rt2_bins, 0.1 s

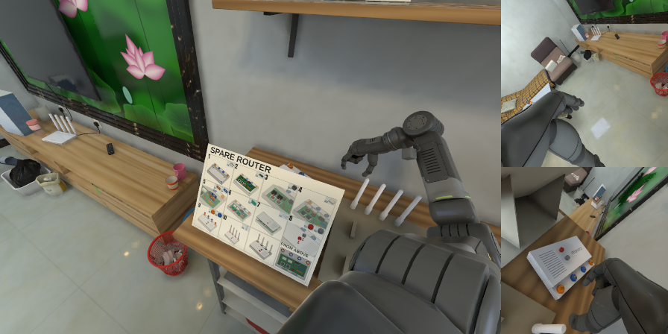R 240 -665 177, 4 -3 -100, 93 36 2, 35, tips 15 10 125, 15 77 125, 6 44 74, -10 40 66, -22 39 59. L 295 417 426, 0 0 -100, -98 -17 0, 96, tips 15 12 123, 21 -106 124, 4 -106 125, -13 -107 122, -28 -104 102. Base. Head -39 40. Camera 65 -55 639, 58 -48 -66, -63 -77 1

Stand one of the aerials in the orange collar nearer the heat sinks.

0 119 125 128 128 128 131 196 128 131 128 128 126 128 128 128 128 128 128 128 128 128 128 128 128 128 128 128 128 0 128 128 128 128 128 128 128 128 128 128 128 128 128 128 128 128 128 128 128 128
